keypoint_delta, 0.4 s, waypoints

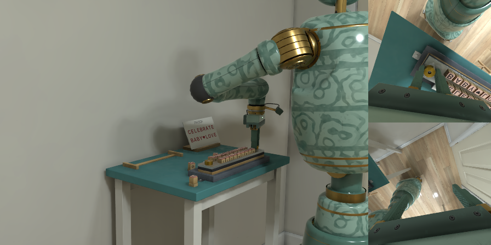R 683 96 1985, 0 100 0, 78 0 63, 110. L 271 374 1678, 0 100 0, -37 0 -93, 27. Base. Camera 438, 0 17 99, 100 -1 0

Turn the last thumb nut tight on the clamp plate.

R500500500 L500499500499501536501501465 B500500500
